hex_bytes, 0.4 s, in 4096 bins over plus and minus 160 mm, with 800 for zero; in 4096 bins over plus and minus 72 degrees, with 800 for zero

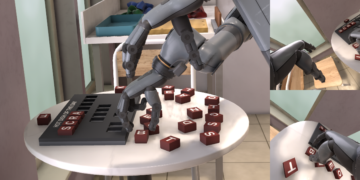R -8 379 999, -1 100 1, -99 -1 15, 36, tips 17 20 124, 26 73 125, 6 73 124, -13 40 67. L 41 184 773, 0 100 0, 100 0 0, 96, tips 17 13 122, 29 -106 123, 6 -107 125, -18 -107 121. Base. Camera 419, -2 28 96, 100 6 0

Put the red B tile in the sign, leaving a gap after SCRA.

8058078A87FF80D8009EE800800800800800800800800800800800800800800800800800800000800800800800800800800800800800800800800800800
